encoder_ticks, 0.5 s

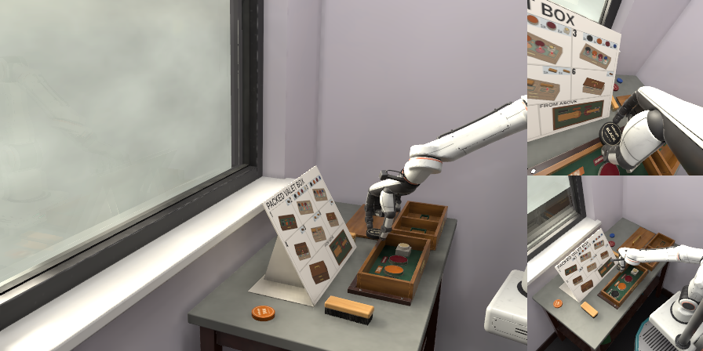R joints -25 -8 128 -59 50 80, 537 119 108, 10 9 -99, 81 -58 3, 34, tips 21 27 177, 22 103 178, 9 63 95, -14 59 84, -30 57 76. Torso joints 367. Base. Camera -90 1534 703, 58 -77 -27, -80 -60 1
1762,1959,3505,1373,2615,2959,34,21,27,177,22,103,178,9,63,95,-14,59,84,-30,57,76,367,0,0,2048

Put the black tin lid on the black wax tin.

1584,1915,3563,1374,2633,2988,19,21,33,176,22,98,177,9,63,95,-14,59,84,-30,58,76,367,0,0,2048
